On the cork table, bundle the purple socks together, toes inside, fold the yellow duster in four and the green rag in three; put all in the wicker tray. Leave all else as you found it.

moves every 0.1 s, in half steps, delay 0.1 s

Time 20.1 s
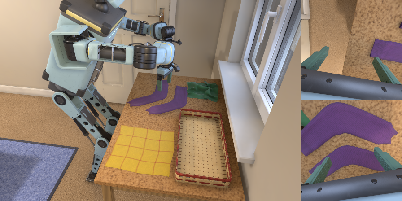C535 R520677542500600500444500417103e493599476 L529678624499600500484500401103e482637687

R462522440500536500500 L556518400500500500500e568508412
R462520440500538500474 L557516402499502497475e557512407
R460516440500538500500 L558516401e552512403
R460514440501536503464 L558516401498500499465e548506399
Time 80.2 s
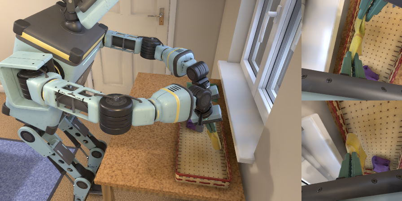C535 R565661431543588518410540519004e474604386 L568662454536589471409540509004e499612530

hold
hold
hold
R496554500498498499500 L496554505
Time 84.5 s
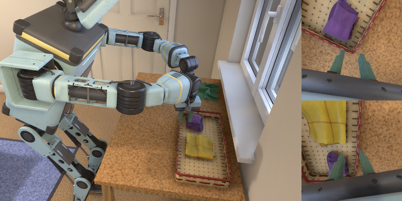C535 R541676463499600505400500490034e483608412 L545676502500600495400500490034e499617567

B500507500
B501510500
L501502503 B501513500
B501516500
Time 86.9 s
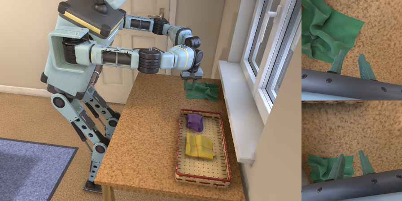C535 R556676536499600505400500491034e497608483 L561676575500600495400500491034e515617638

B502529500
B502527500
B502525500
B501522499
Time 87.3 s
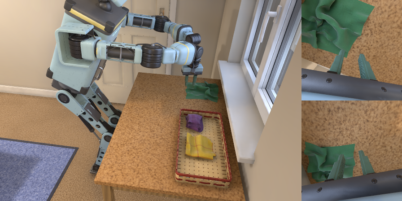C535 R559676548499600505400500491034e500608496 L564676587500600495400500491034e518617651

B501520499
B501517500
B501513500
B501510500
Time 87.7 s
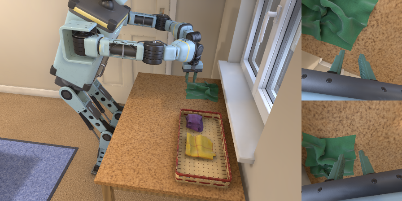C535 R561676557499600505400500491034e502607505 L565676595500600495400500491034e520617660

B500507500
hold
hold
hold
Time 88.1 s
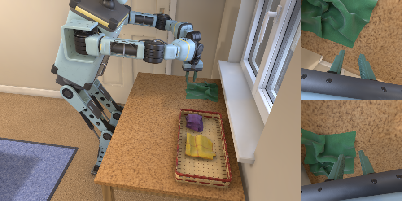C535 R561676559499600505400500491034e503608508 L566676598500600495400500491034e520617663

hold
hold
hold
hold
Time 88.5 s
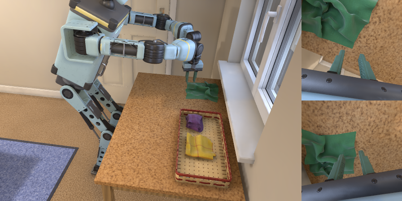C535 R561676559499600505400500491034e503608508 L566676597500600495400500491034e520617663

hold
R494548484500502500500 L501548503500502500500
R487594470498504499500 L503592503503504499500
R488604471496504498500 L503602503
R494578482497502497500 L506578502503502497500
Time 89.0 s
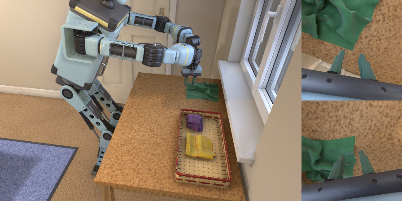C535 R559686555499600505400500492034e502613506 L566687598500600496400500493034e519622661

R495562491495502496500 L501564503506502496500
R498546499494500493500 L500548500507500494500
R500526500495500496500 L500526500
L500508500501500498500
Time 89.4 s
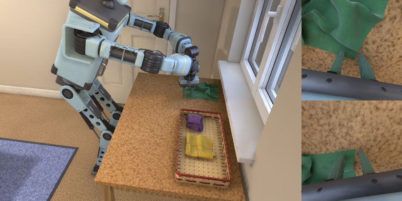C535 R558701553503600501400503493034e501620507 L566701598503600500400503494034e518629657

R500500500
hold
R500500500
hold
R501500498
R502500496 L501498498e503492497
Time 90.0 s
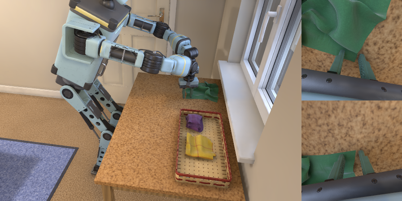C535 R558702553503600500400503494034e501621507 L566702598504600500400504494034e518629657

hold
hold
hold
hold
R500502500500498500500 L500504500500498500500
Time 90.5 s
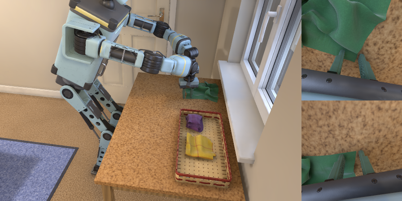C535 R559702553503600500400503494034e501621507 L566702598504600500400504494034e518628657

R500506500 L500506500
R500508500500500500500 L500506500500500500500
R500510500500502500490 L500508500500502500491
R500508500
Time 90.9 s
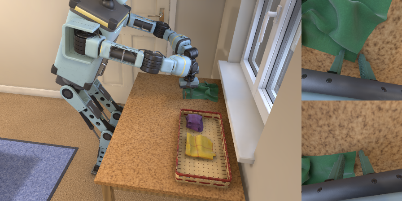C535 R559702553503600500400503493034e501621508 L566703598504600500400504493034e518629657

R504508500501500498490 L506506501500500500490
hold
R504506500501500498491 L502506501501502498492
L502508501501500498500
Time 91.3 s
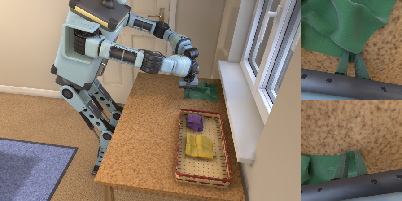C535 R558702553503600500400503494018e501621507 L566703598503600500400503493016e518629656

R500506500500500500495 L500508500500498500495
R500508500 L499506502499500502500
L497506501499502502500
hold
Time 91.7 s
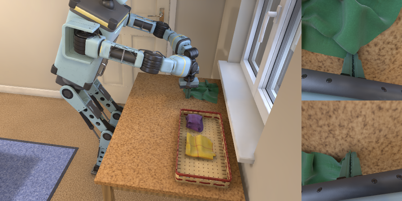C535 R559702553504600501400504494002e501621507 L567703598504600500400504493002e518629657

hold
R507466499 L507466499
R515424496 L514424497
R514396493500502500500 L513394495
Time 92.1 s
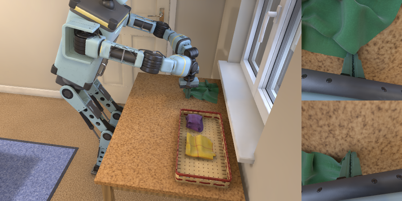C535 R559700553503600500400503494002e501619507 L567700598503600500400503494002e518628657

R500394489 L501390492
R493390475500500504500 L494388482500500504500e510444496
R490390463 L490390476e513440486
R489390454500500504500 L489390469500500504500
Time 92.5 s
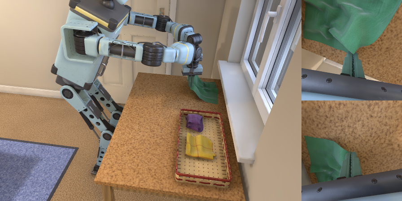C535 R560676549503600500400503494002e501606501 L568676596503600500400503494002e521617658

R488392451500502504500 L488392467500502504500
R491390450498508504500 L490390467501508503500
R493394449499514502500 L490394467502516501500
R494394447499524502500 L493394466500524500500e501440461
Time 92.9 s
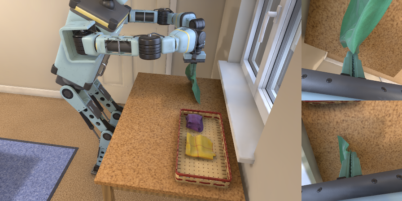C535 R558651539500600500400500497002e498594491 L566652589500600500400500497002e523605652

R494402447500530500500 L494402467500530500500e498440460
R496440468500520500500 L496440479500520500500
L499482493
R502502501499502502500
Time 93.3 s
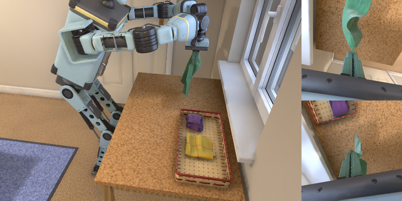C535 R557632529500600501401500514002e494584486 L564632582500600500401500514002e522593645

hold
hold
hold
hold
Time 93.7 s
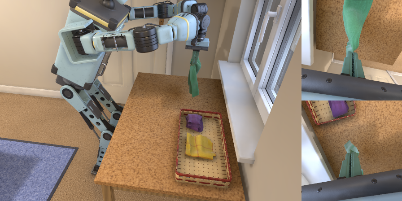C535 R557632529500600501401500515002e494584486 L565632582500600500401500514002e522593645

R499502502 L498502499
hold
L501500498
hold
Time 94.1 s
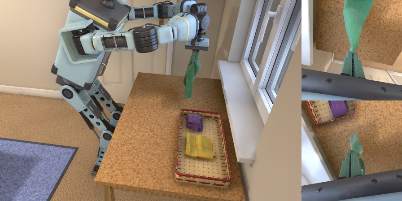C535 R557632529500600500401500515002e494584486 L564632582500600500401500514002e522594645

L500500500
hold
hold
hold
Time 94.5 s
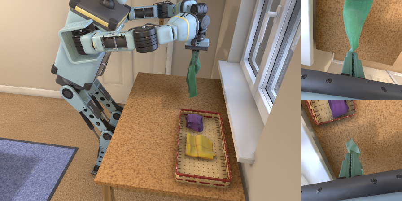C535 R557632529500600500401500515002e494584486 L565632582500600500401500514002e522594645

hold
hold
hold
hold
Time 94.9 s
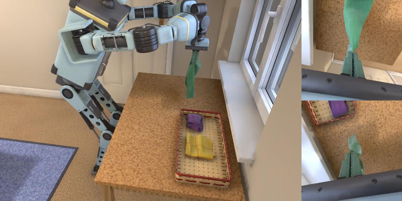C535 R557632529500600500401500515002e494584486 L564632582500600500401500514002e522594645

hold
R500500496 L500500504
R498500490 L502500510
R498500488 L502500512
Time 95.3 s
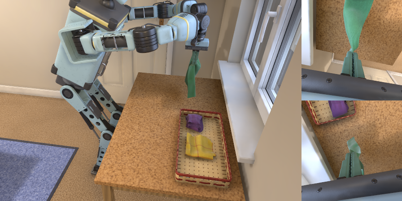C535 R557632529500600500401500515002e494584486 L565632582500600500401500514002e522594645

R498500488 L502500512
R498500488 L502500512
R498500488 L502500512
R500500489 L502500512
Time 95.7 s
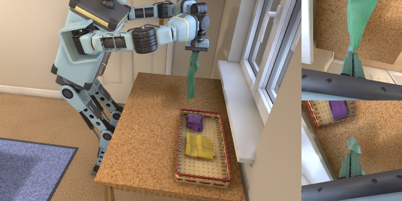C535 R556632526500600500401500515002e493584484 L565632585500600500401500514002e522594647

R500500489 L502500512
R498500488 L502500512
R498500488 L502500510
R498500490 L502500510
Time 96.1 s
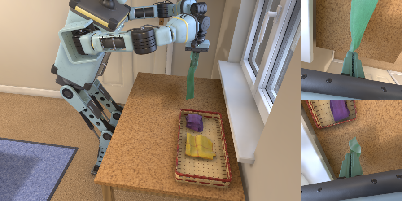C535 R556632524500600500401500515002e492585482 L565632588500600500401500514002e522594650

R498500490 L502500512
R498500488 L502500512
R501500503 L501500498
L500500496
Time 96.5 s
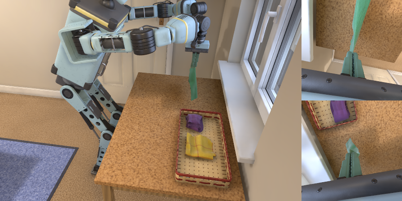C535 R556632522500600501401500514002e491585481 L566632589500600500401500514002e522594651

hold
hold
hold
hold
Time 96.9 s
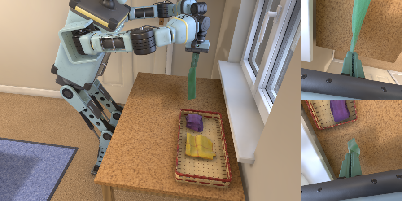C535 R556632523500600501401500515002e491585482 L565632589500600500401500514002e522594651

hold
hold
hold
hold
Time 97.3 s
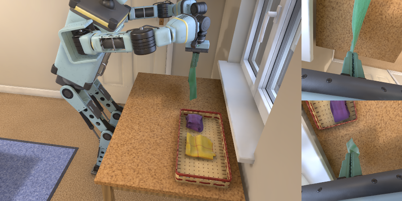C535 R556632523500600501401500515002e491585482 L565632589500600500401500514002e522594651

hold
hold
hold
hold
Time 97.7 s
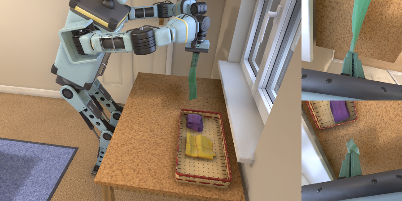C535 R556632523500600501401500515002e491585482 L565632589500600500401500514002e522594651

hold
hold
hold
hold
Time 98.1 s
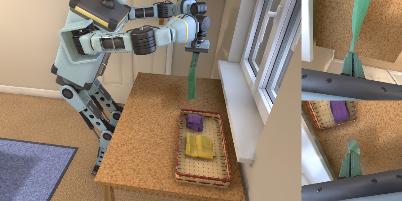C535 R556632523500600501401500515002e491585482 L565632589500600500401500514002e522594651

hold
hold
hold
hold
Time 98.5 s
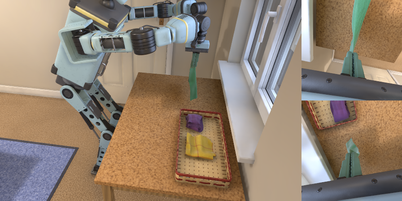C535 R556632523500600501401500515002e491585482 L565632589500600500401500514002e522594651

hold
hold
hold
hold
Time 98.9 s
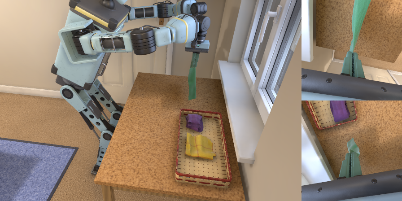C535 R556632523500600501401500515002e491585482 L565632589500600500401500514002e522594651

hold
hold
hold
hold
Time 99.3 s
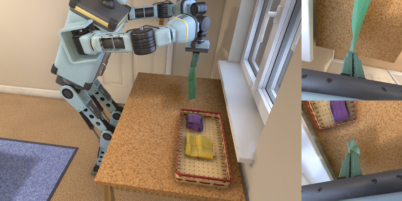C535 R556632523500600501401500515002e491585482 L565632589500600500401500514002e522594651

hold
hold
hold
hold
R483548504499500497500 L482548501
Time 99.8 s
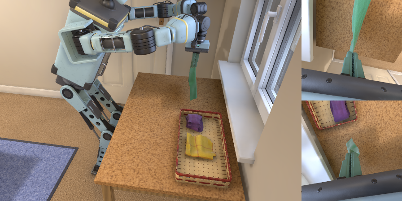C535 R556632523500600501401500515002e491585482 L565632589500600500401500514002e522594651

R461596510498500495500 L460596502499502497500
R439608511499500493500 L439608506499502493500
R423592513498500488500 L424590511498500488500e490546563
R412584513498500488500 L414586513498500488500
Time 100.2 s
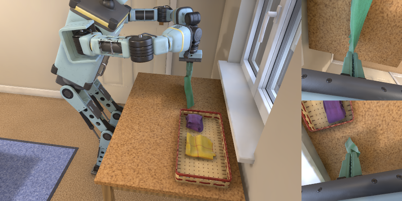C535 R548648524503600499401503515002e488592474 L558648589503600500401503515002e522604658

R409584514499500491500 L411586514499500491500
R411584514501500494500e473530467 L412586513499500493500
R412584513501498494500e478530475 L412582513498500495500
R412578513501498494500 L414578513498502495500
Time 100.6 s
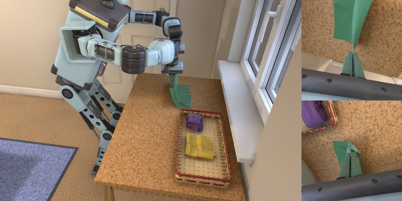C535 R529667527511599498402512515002e482599465 L538667592512599499402512514002e519614669

R414574513500500496500 L416574514501502494500
R419568511500500496500 L418568513501500494500
R422566510500500496500 L422566510500500496500
R425560512500500496500 L426560510500500496500
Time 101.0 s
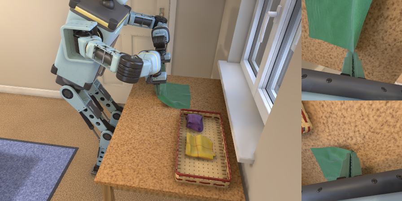C535 R510684530516599498402516514002e478608461 L519684595516599498402516515002e515625674

R428556511500500496500e495540502 L428556511500500496500
R431550510e496538505 L432550512499500497500
R437542510499500497500e495540507 L439542511499500497500
R463524506 L463526506
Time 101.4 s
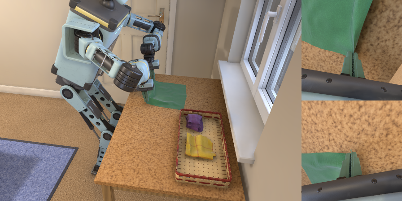C535 R494696532520598497403520514002e476617461 L503696598519598497403520514002e512634674

R488508502
hold
hold
hold
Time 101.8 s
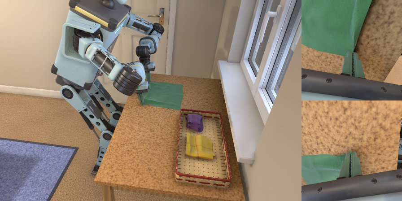C535 R489699533521598497403521514002e476621462 L498699598520598497403520514002e510637673

hold
hold
R503500499 L501500503
hold
hold
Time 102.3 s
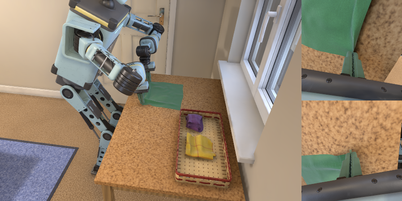C535 R490699533520598497403521514002e476621462 L499699599520598497403520514002e510637674

hold
R524470495502500512500 L528468497503500512500
R547444492503500528500 L553438494506500527500
R559448490504500541500 L564442492507500540500
R558468492507500551500 L560464493507500551500
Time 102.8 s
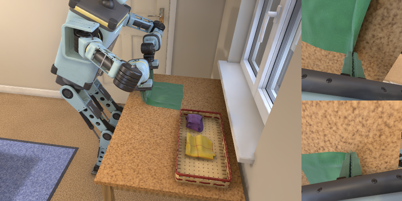C535 R494693532511599498402511514002e477614461 L504693598511599499402511515002e512632674

R557490494508500553500 L558488492506500553500
R557508494508500553500 L560508491506500553500
R555528493505500544500 L561532494507500544500
R556542491504500532500 L561546494506500533500e509516439
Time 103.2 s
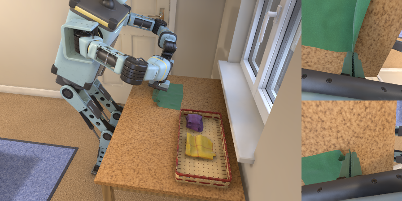C535 R507690530471596504405471513002e483612468 L518689596472596504405471514002e515628669

R549544493504500521500 L554546495502500520500e506514444
R542536494502500512510 L547540496502500510510
R528520497 L529524497503500503500
R514504497500500500500 L513506499
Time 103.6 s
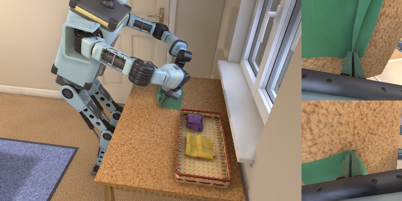C535 R518699529454589507412453512009e490620479 L529699595454589507412454514009e517632656

hold
hold
R500500500 L500500500
hold
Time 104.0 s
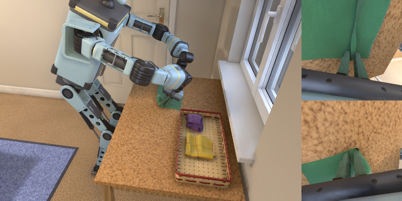C535 R519699529454588507412453512012e490620480 L531699594454588507413453513012e517632654

hold
R526492496500500500504 L525492498500498500504
R547480492499500497500 L546480494499498497500
R544462493498502488500 L544462493498500488500
R533448494497502477500 L535448495497502477500
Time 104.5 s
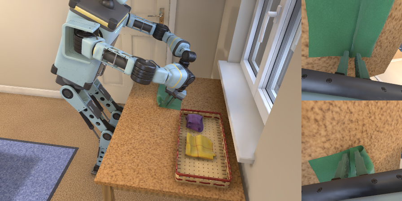C535 R525697528455589507412454512016e492620482 L536697594455589507412454513016e518631652

R531440494492500462500 L529440497494502463500
R535442495492500453518 L534442497492500453518e507454551
R554456490493504451500e485452470 L554454495491502450500
R566472487494506458500 L568470494492504457500
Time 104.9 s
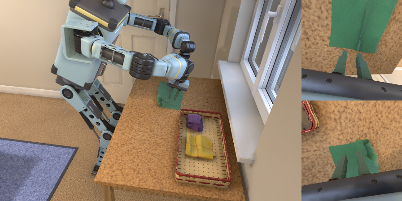C535 R532685527479598503403479514030e490609475 L544685593479598503403479515030e519622659

R548486490496502474500 L548486494496502474500
R517496496
hold
hold
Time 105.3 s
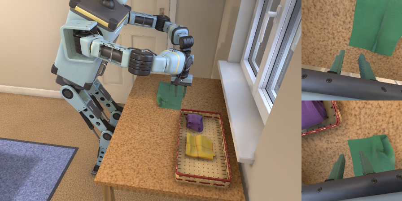C535 R542681525500600500401500517034e489605474 L554681592500600500401500516034e520619661

hold
L500500500
R500502500
hold
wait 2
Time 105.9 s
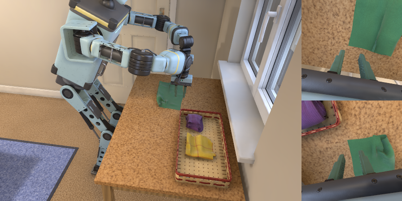C535 R542681525500600500401500517034e489605474 L553681592500600500401500516034e520619661

R497540497 L499542493
R496578494500498500500 L498580488499498502500
R497584492501498503500 L498586490501498503500
R500564496501498503500 L501564494
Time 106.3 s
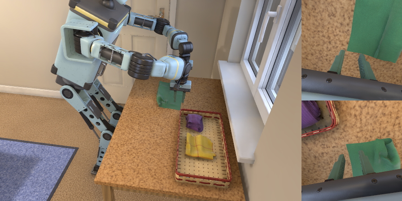C535 R541692524499600500401499516034e489610475 L553692590499600500401499516034e519623659

R498550499501500503500 L499550497501500503500
R500538500501500503500 L500538500500500504500
R502520501501500503500 L500520500
R500506500 L500506500
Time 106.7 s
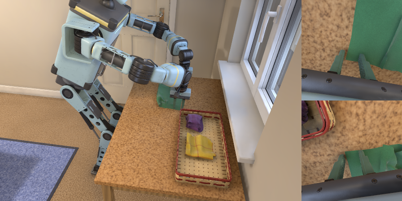C535 R541702523497600500401497516034e489617477 L553702590496600501401496515034e518629656

hold
hold
hold
R500504500500498500500 L500502500500498500500
L500506500
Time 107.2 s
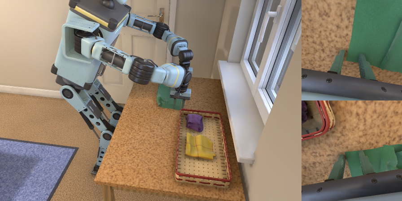C535 R541702524497600501401496515034e490617477 L553703590497600500401497515034e518630655

R500506500500500500500 L500508500
R500506500500502500491 L500508500500502500491
hold
R500506500500500500487 L500508500500500500488
